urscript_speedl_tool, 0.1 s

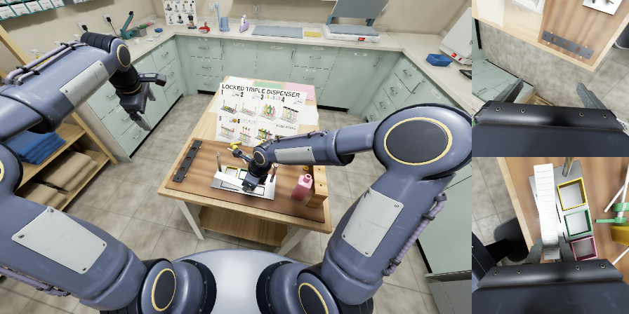R 45 590 352, -22 97 10, 41 0 91, 33. L -295 345 489, -7 93 36, 2 36 -93, 110. Base. Camera 673, 0 77 64, 100 0 0

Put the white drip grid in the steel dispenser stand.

speedl(in_tool([-0.094, 0.055, 0.010, 0.13, 0.00, -0.51]), a=5) # right
rq_move(255) # right
speedl(in_tool([0.000, 0.000, 0.000, 0.00, 0.00, 0.00]), a=5) # left
rq_move(0) # left
set_base([0.000, 0.000, 0.00])
